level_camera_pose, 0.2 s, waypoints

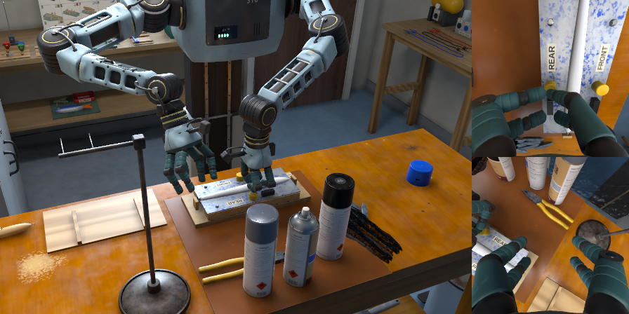R -78 656 902, 33 85 -42, -57 -17 -80, 66, tips 19 -42 131, 19 40 131, -19 40 131, -19 -40 132. L 63 747 1004, 0 100 0, -37 0 93, 0, tips 1 1 132, 19 -13 106, -19 -13 105, -19 13 106. Base. Camera 824, 1 55 84, 100 -2 0
R480664476533585458443483420066t500500500i500500500m500500500r500500500 L516687501500600500463500593000t500500500i500500500m500500500r500500500 B500500500

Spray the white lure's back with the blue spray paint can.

R487663468536578449433483427073t500497500i500504500m500504500r500496500 L513682506500600500463500593003t500505502m500500501
